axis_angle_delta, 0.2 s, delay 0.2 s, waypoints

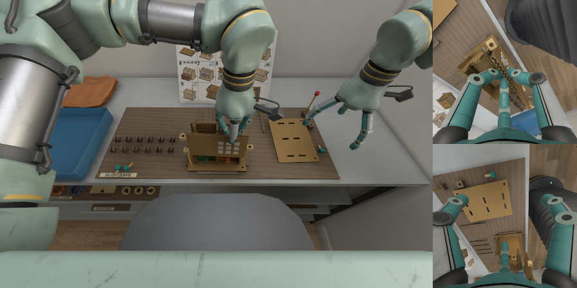R 423 -337 196, 0 1 -100, -77 64 0, 134, tips 0 -75 146, 65 37 147, -65 37 146. L 373 -42 212, -7 1 -100, -99 7 7, 2, tips 0 12 147, 6 -5 145, -6 -5 146. Base. Head 0 54. Camera 98 -3 562, 58 0 -82, 0 -100 0

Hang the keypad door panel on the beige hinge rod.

right position: 0.0 0.0 0.0; gripper: 13.5; thumb: 0.0 0.1 0.0; index: 0.0 0.0 0.0; middle: 0.0 0.0 0.0
left position: 0.0 0.0 -0.2; rotation: 0.01 0.39 0.92 0.4; gripper: 0.0; thumb: 0.0 -1.3 -0.7; index: -1.4 1.0 -1.0; middle: 1.4 0.9 -1.0
base: 0.0 0.1 0.0
head: -0.4 -0.1
